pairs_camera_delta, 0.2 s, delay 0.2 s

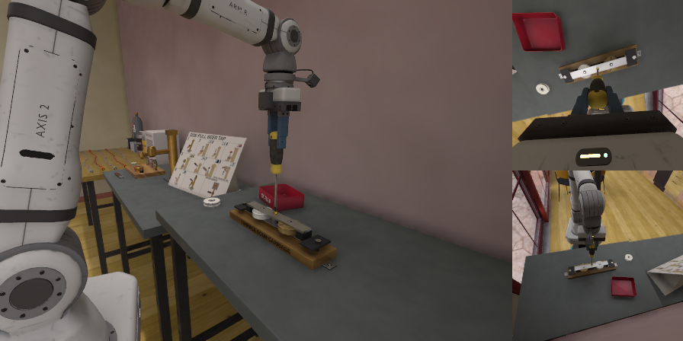R 49 -67 600, -2 97 24, 44 23 -87, 30. Camera 1170, 0 -97 -24

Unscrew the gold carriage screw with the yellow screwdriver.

position x=+0 y=-6 z=-1 rotation rx=-0.2 ry=+6.6 rz=+1.1 grip=-9
